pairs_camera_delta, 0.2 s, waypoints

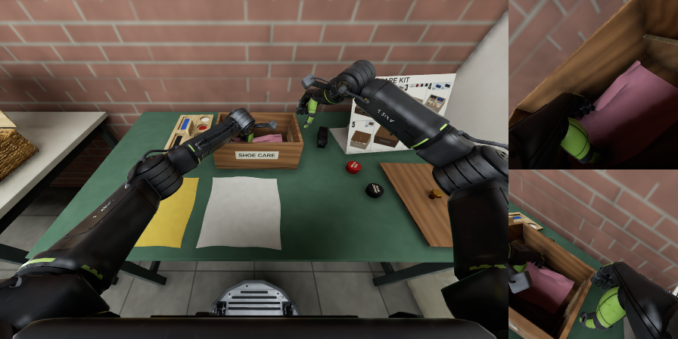R 175 -186 610, -18 57 80, -10 -82 56, 60, tips 15 9 124, 21 84 125, 4 84 125, -13 85 122, -28 87 109. L -27 -109 757, -2 64 77, 1 77 -64, 75, tips 15 -2 124, 21 -91 125, 4 -92 125, -13 -92 122, -28 -93 108. Base. Head 0 49. Camera 525, 0 -66 -75

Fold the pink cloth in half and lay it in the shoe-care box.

R: position x=+0 y=+0 z=+1 rotation rx=-0.4 ry=+0.0 rz=+0.7 grip=+1 thumb thumb_x=+0 thumb_y=+0 thumb_z=+0 index index_x=+0 index_y=+0 index_z=+0 middle middle_x=+0 middle_y=+0 middle_z=+0 ring ring_x=+0 ring_y=+0 ring_z=+0 little little_x=+0 little_y=-1 little_z=+0 | L: position x=+0 y=-6 z=-5 grip=-1 thumb thumb_x=+0 thumb_y=+0 thumb_z=+0 index index_x=+0 index_y=+0 index_z=+0 middle middle_x=+0 middle_y=+1 middle_z=+0 ring ring_x=+0 ring_y=+0 ring_z=+0 little little_x=+0 little_y=+0 little_z=+0 | base forward=+1 left=+0 turn_left=+0.0
